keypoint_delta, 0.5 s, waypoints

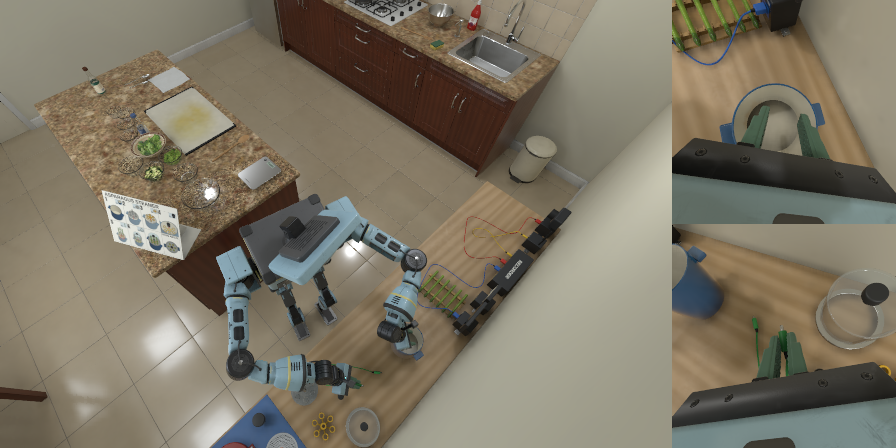R 59 1516 145, 63 77 -12, -18 -1 -98, 11. L 302 1499 326, 57 82 6, 13 -1 -99, 40. Base. Camera 1643, -2 85 52, 100 2 0

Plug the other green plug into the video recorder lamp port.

R415439487496500476496501497 L399519435492500477511499478 B500500500
